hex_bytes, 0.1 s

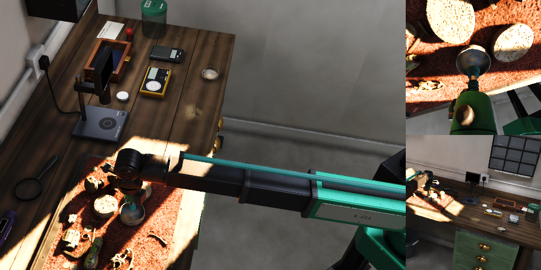R -123 1173 799, 0 100 0, 42 0 91, 40. Camera 2114, 5 73 68, 100 -7 0

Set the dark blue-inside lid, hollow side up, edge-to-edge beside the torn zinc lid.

8007FD820800800800000
